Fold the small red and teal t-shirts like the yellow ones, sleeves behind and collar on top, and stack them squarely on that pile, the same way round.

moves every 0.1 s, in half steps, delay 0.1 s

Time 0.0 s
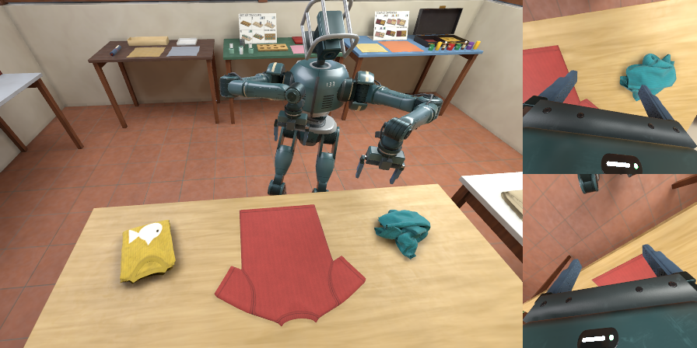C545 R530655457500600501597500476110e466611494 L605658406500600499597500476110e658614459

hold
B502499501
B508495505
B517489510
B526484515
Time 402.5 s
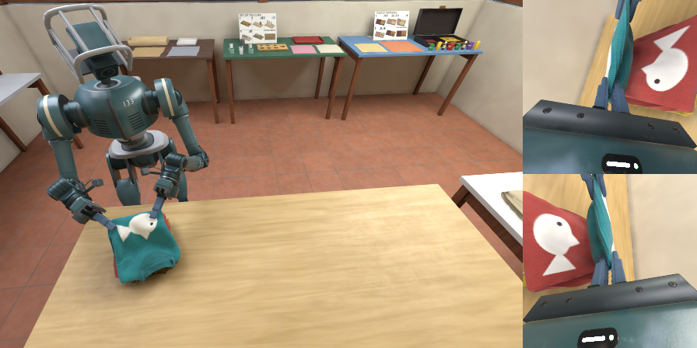C545 R383669355581542460521414453007e298694416 L410667365477541412479586546007e424693468

R515456459505502503500 L516458458507502504500e507458442
R516456458505502503500 L515456455506502502500e508452443
R515456455506502502500 L516456453504502501500
R514456457506502502500 L516458453503502502500
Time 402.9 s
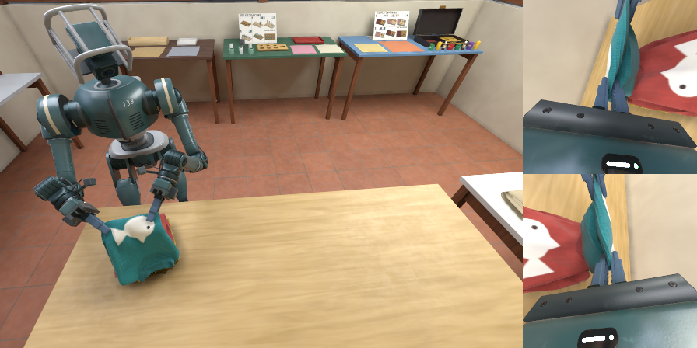C545 R386659346580545461522416450007e306684406 L413658356475545415478584551007e425683456

R514464461503502502500 L515464459503500502500
R511472469502502501500 L512472467502500501500
R509482475 L509482475
R506490480 L509488479
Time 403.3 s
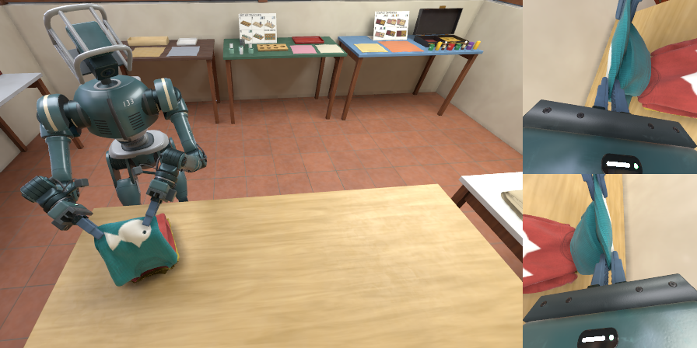C545 R389652338579547461522418447007e309676400 L416651347473547416478582552007e427675449

R504494486 L505494484
R504496491 L504496491
R503498495
R501500498 L501498498
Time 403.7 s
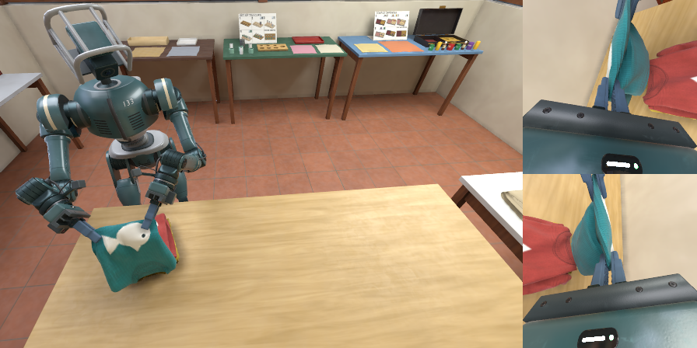C545 R390651335579547461522418447007e310674399 L417649344473547416478582552007e427673448

hold
L500500500502500501500
hold
L500500500
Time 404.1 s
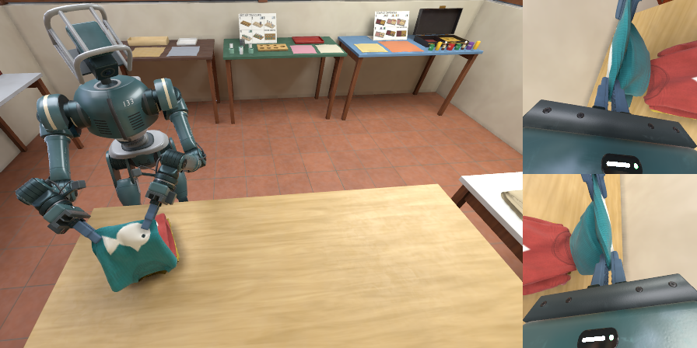C545 R390651335579547461522418447007e310674399 L417649344473547416478582553007e427673448

hold
hold
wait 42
R499510502 L499510502
R498520503e501514510 L498520503e491516506
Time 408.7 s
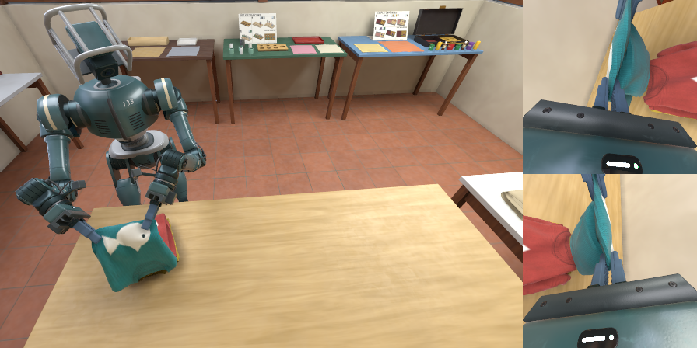C545 R390651335579547461522418447007e310674399 L417649344473547416478582553007e427672448

R496524507 L498522506
R496520509 L496522509
R495522511 L494522513
R494522513 L493524514
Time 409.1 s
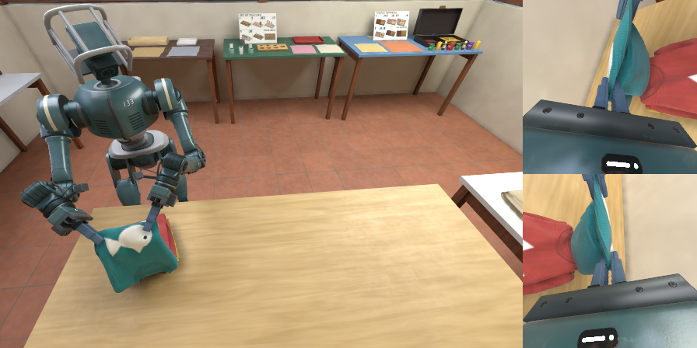C545 R389656336579547461522418447007e308679402 L417654346473547416478582553007e426677450

R492522516 L493522517
R490522522 L490522522500500500500
R489522528 L489522528498500499500
R485522533498500499500e486532529 L485522533497500498500
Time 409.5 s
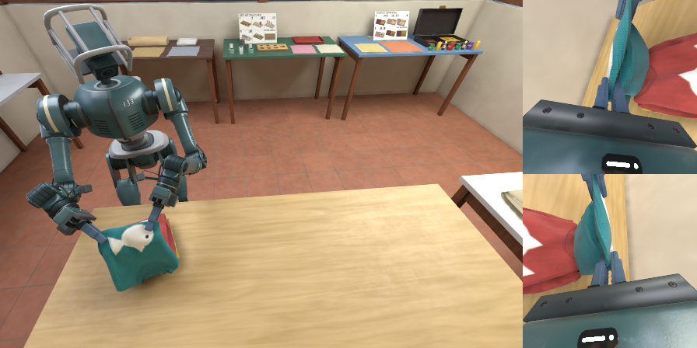C545 R387661341579547461522418447007e305684406 L415659350473547416478582553007e426683455

R483522537496500499500 L485520538e488536533
R484522539496500499500 L484522539496500499500
R485522538497500498500 L485522538496500499500
R487524534497500498500 L487524534497500498500
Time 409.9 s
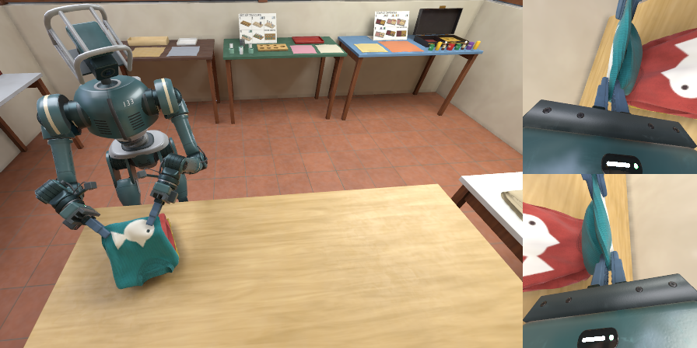C545 R384666349579545459521416450007e301691413 L411664359474544414479584550007e424690464

R489526531496500499500 L489524531497500498500
R490526529496500499500 L489526531496500499500
R492528531494498498500 L489528531494500498500
R492530531494498498500e481526543 L490528529494500498500
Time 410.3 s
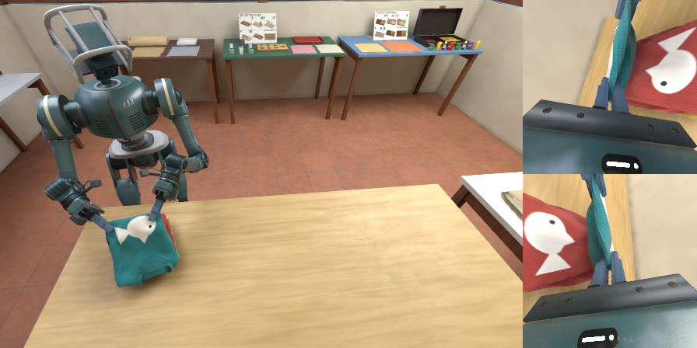C545 R381671356580542457520414453007e296697420 L409670366475542413480586547007e422696473

R491530528495500497500 L491530528494500498500e486524543
R492528526493500496500 L492530526495500497500e486524543
R492530523492500497500 L494528524493500496500e489520543
R493528522494500498500 L493528522492500497500e490516544
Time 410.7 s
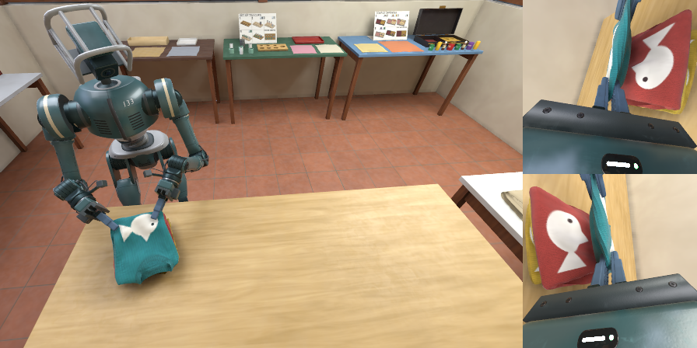C545 R379678362581538456518411458007e292702430 L407676372476538411482589543007e420701482

R494526520494500498500 L494528520494500498500e490514541
R495526518494500498500 L495526518494500498500e490512537
R495528516494500498500 L495524516494500498500e491512535
R495526516492500497500 L495526516494500498500e491510535
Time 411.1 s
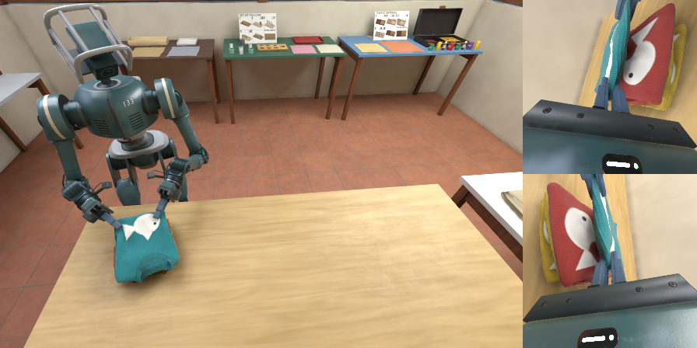C545 R378684367582534454517409462007e288705437 L406682376476534409484591538007e418704491

R496526514493500496500 L496526514492500497500
R496524514495500497500 L497524512492500497500
R497524512494500498500 L498524511494500498500
R497522508494500498500 L496522509495500497500
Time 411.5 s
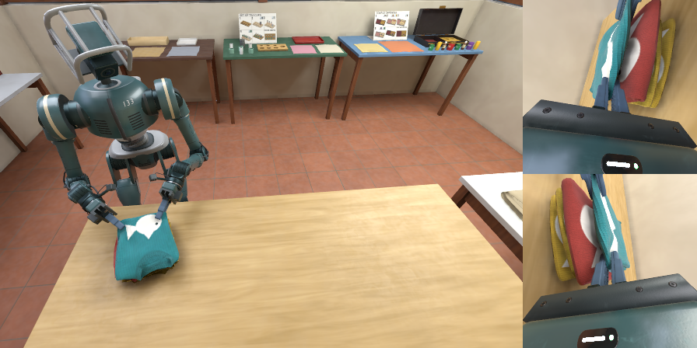C545 R377689370582530452514407466007e284706443 L405688379477530407486593533007e417705498

R498514503497500498500 L498514506497500498500
R499504502
hold
L500500500
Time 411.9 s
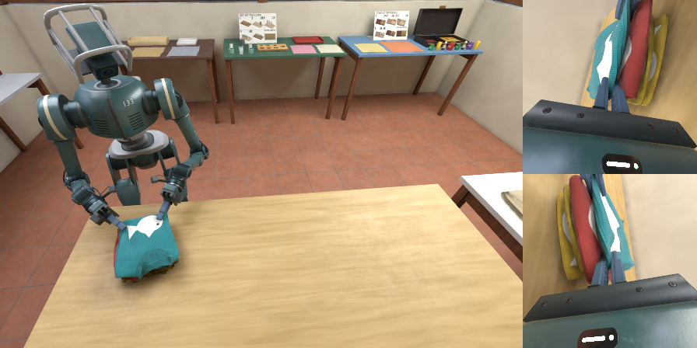C545 R377691371583528451513406468007e282706445 L405690380477528407487594531007e416706500

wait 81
L500500500500502500500
R499500502500502500500
R499500502499504502500 L498500499500504500500
R499500502 L499500497
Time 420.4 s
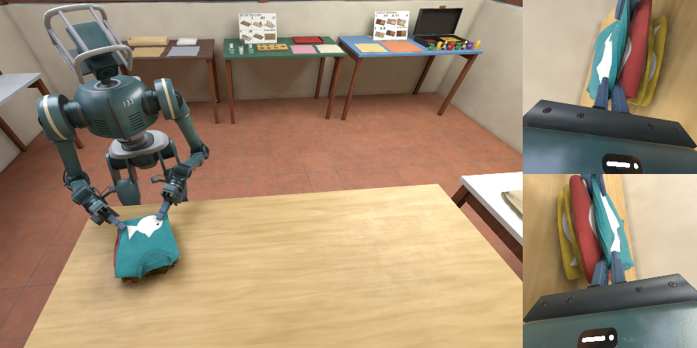C545 R377692371582528451513406468007e283707446 L404690380476528407487594532007e418705500

R499500502500504500500 L501500498500502500500
R498500503 L500500500500504500500
R498500503500502500500 L500500500
R499502502500502500500 L501500498498502499500
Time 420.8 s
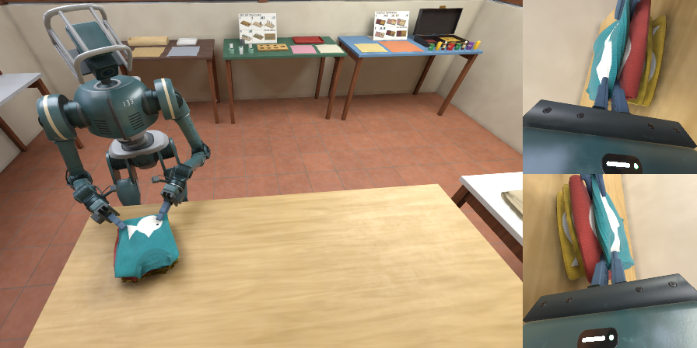C545 R376691371581528449512406468007e284707447 L404690380474528408488594532007e419705499

L500500500498502499500
L500500500
hold
hold
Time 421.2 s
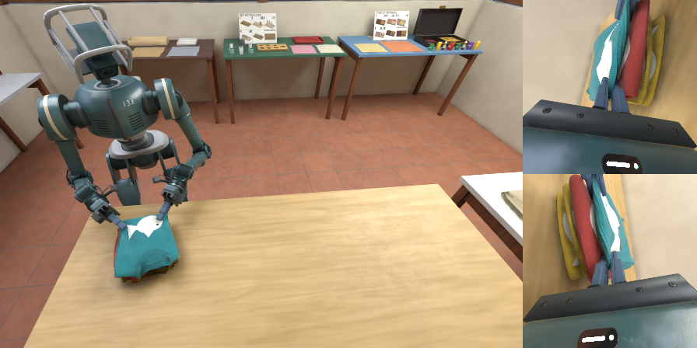C545 R376692371581528448512406467007e284707448 L404690379473528408489594532007e420704499

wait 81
R501494498 L501496498
R501490496500502500509 L501492496500500500509
R501490496 L501490496
R501492498498500499513 L502490497500500500514
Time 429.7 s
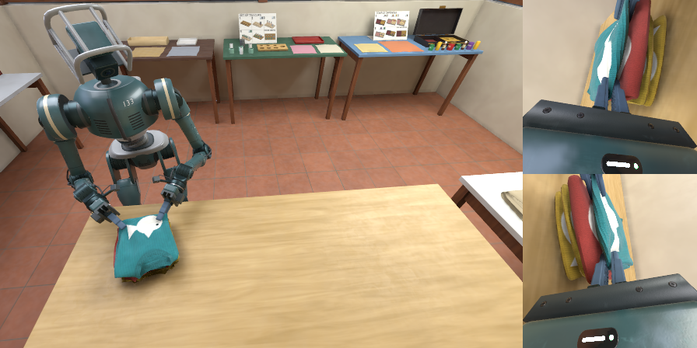C545 R376690371580529447512406467016e285707448 L405689379473528408489594532016e420704498

R501492498 L501490498
R501490498500500500508 L501492498500500500508
R500490500 L501492498
R500492500500500500503 L500492500499500502503
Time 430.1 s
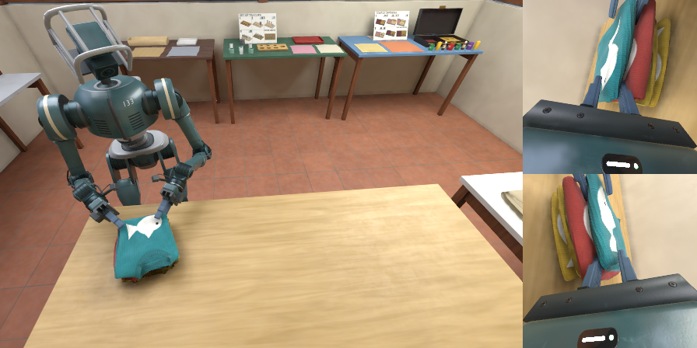C545 R377689371580528447512406468033e286707447 L405687379473528408489594532033e421704497

R497494501 L501492503
R495494504 L501494506500500500500
R491494506 L502494511
R487494508 L505494515
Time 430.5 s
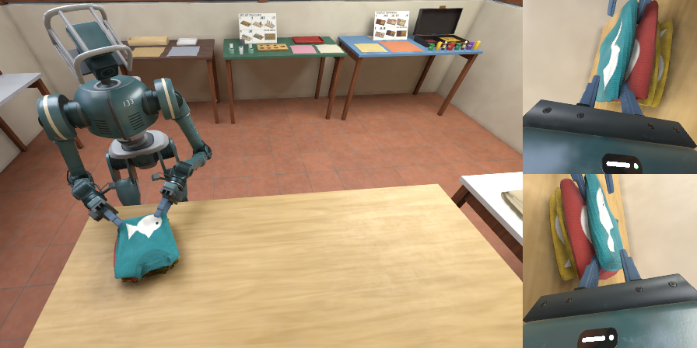C545 R376687371580528447512406468036e285707447 L405686379472528408488594532036e421704498

R483494511 L507494519
R480494513500500500503 L506494523500500500503
R476494515 L507494526
R476494515 L509494527e502500523
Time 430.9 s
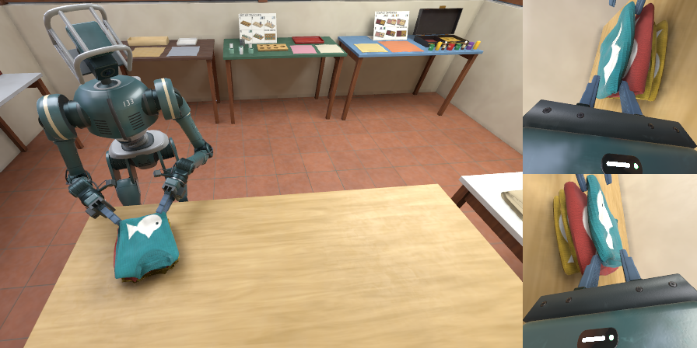C545 R372686374580528447512406468039e281707449 L406684384473528408488594532039e423704502

R475496517 L509494530
R471494519502500501509 L510494533502500501509
R467486517505500503500 L512486532506500502500
R465478510511500505509 L516478530512500503508
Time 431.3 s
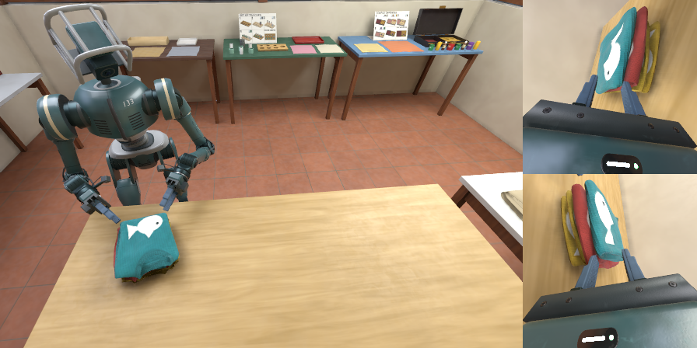C545 R366684378580529448512406467048e276707451 L408683391472529408488594533048e425703508

R467474507514500504500 L521472526514500504500
R469470504514500504508e499496473 L521470523513500506508
R473468501516500505500 L521468519514500507500
R475466498516500505508 L522466514516500505508
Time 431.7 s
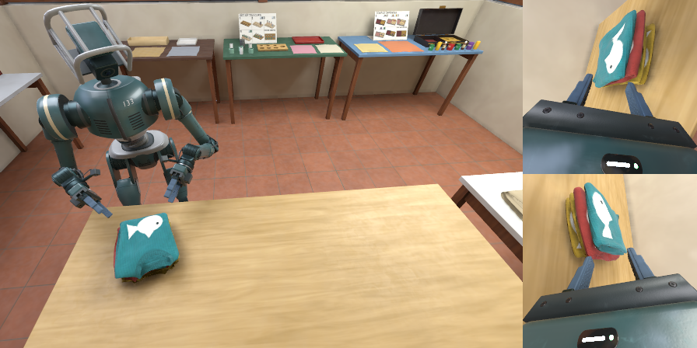C545 R358678379579537451515411457064e275705445 L413676397471537411484589542064e432700505

R477464495514500504500 L521466512516500505500
R480464494514500504508 L521464509514500504508
R481462492516500505500 L520462506514500504500
R482460491516500505505 L521462504516500505505e531472456
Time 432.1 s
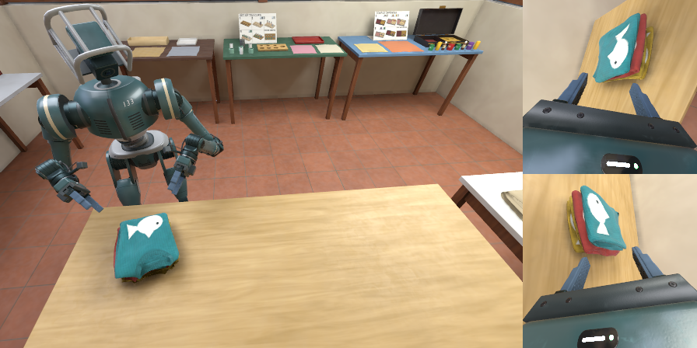C545 R354670378577545456519417448080e276702433 L417669399470545416481583552080e440695498

R485460490516500505500 L521460502516500505500
R486458488516500505500e521468435 L519458500516500505500
R489456488516498505500 L520456499516500505500
R490454486516498505500e506452430 L521454497516500505500
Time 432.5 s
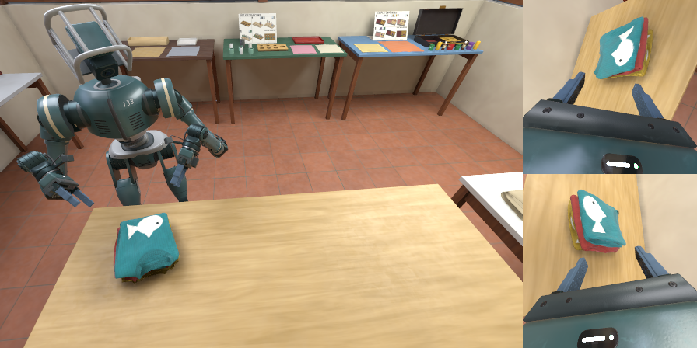C545 R350661376575554462522425438085e280695418 L422660400468554422477576562085e447687488

R492452483516500505500e491440427 L520452494516500505500
R493454481513500506500e487440436 L517454492516500505500
R495470489509500504500e491462463 L511472495
L504490498
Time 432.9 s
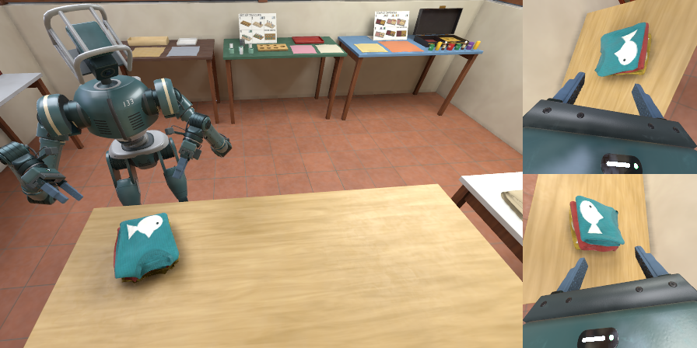C545 R348651372573561468526433431085e278683405 L426650398465561429475567570085e452678479

hold
hold
hold
hold
hold
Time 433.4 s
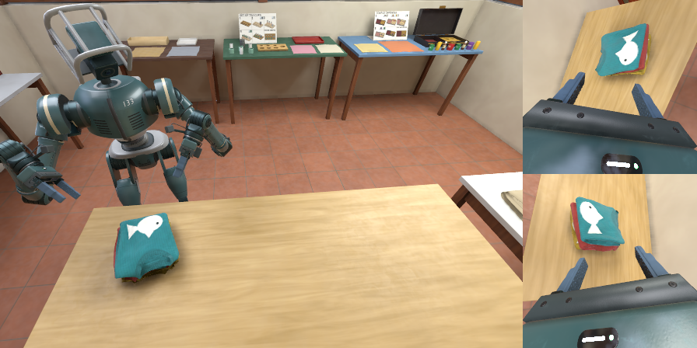C545 R348651372573561469526434430085e278683405 L426649398465561429475567570085e452678479

L501502498
hold
hold
hold
hold
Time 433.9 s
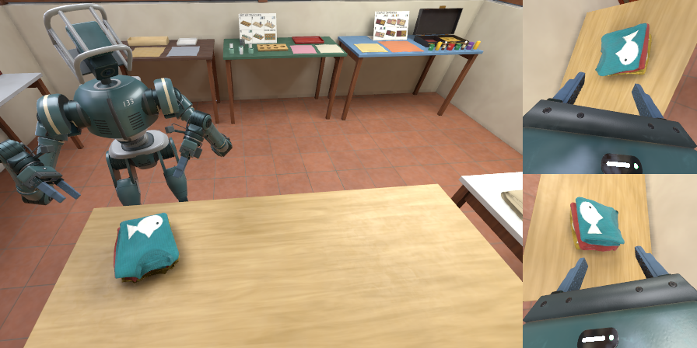C545 R348651372573561469526433430085e278683405 L426650398465561429475567570085e452678479

hold
hold
hold
hold
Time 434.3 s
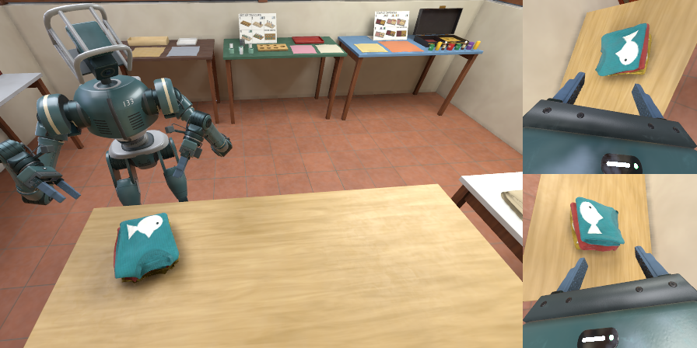C545 R348651372573561469526433430085e278683405 L426650398465561429475567570085e452678479

hold
hold
hold
hold
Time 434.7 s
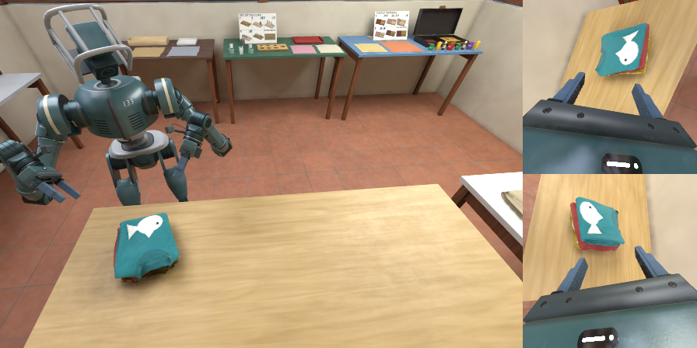C545 R348651372573561469526433430085e278683405 L426650398465561429475567570085e452678479

done
